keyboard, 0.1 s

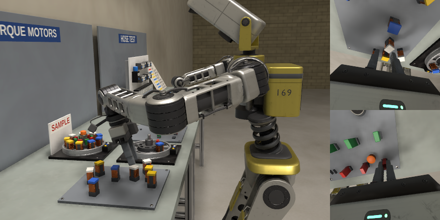R 65 390 1536, 1 100 0, 17 0 99, 9. L -107 345 903, 29 96 -3, 10 0 99, 32. Base. Camera 422, 0 21 98, 100 2 0

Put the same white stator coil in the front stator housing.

R> x9 L> w1 e3 j2
